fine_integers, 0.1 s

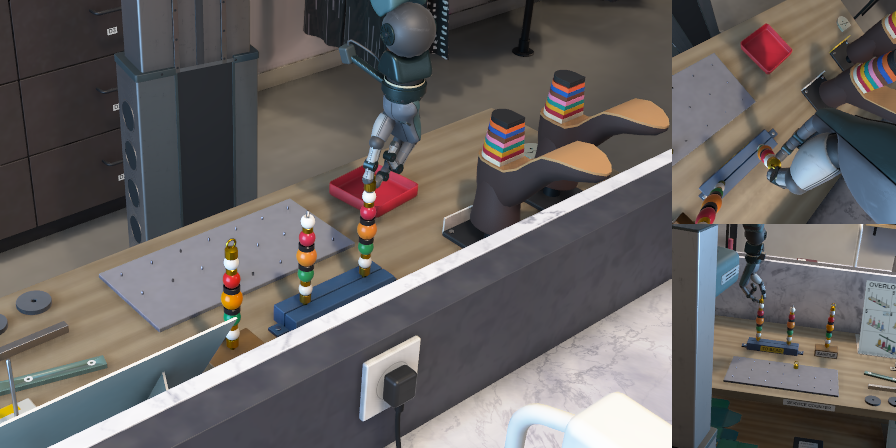R 631 -16 201, 17 -58 -80, -24 76 -60, 5, tips 15 32 124, 16 59 125, 7 45 63. Base. Camera 1838 -827 1048, -72 44 -54, 50 86 4
63100,-1615,20072,-4310,28696,-9581,483,1492,3220,12402,1592,5899,12456,686,4507,6284,0,0,0

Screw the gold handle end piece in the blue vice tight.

63439,-1610,20060,3070,30257,-10160,0,1732,4713,11953,1743,4901,12107,682,4462,6311,-7,0,5
